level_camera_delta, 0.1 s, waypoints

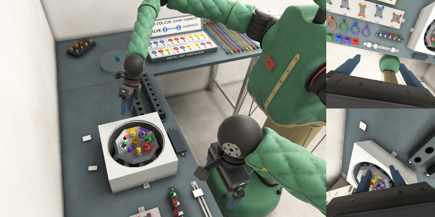R -147 786 733, -18 91 -37, 41 42 81, 50. L 162 597 295, 0 100 0, -31 0 95, 110. Base. Camera 947, 1 73 69, 100 -2 0

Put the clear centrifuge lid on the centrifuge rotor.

R482505577500500500500 L499500500500500500500 B500500500
